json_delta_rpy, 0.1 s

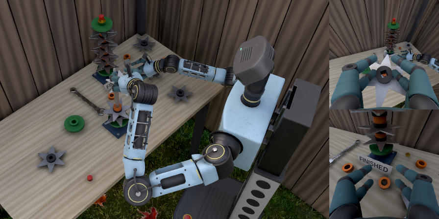R 647 -242 69, 85 16 -50, 19 -98 0, 50, tips 19 -33 131, 19 33 131, -19 33 131, -19 -33 131. L 506 97 425, 68 -53 -51, -61 -79 0, 28, tips 19 22 131, 19 -22 131, -19 -25 132, -19 25 132. Base. Camera 20 885 1429, 22 -57 -79, -90 -43 5

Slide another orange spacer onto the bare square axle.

{"right": {"grip": 0.45}, "left": {"middle": {"middle_x": 0.0, "middle_y": 1.1, "middle_z": -0.5}, "ring": {"ring_x": 0.0, "ring_y": -1.0, "ring_z": -0.5}}}
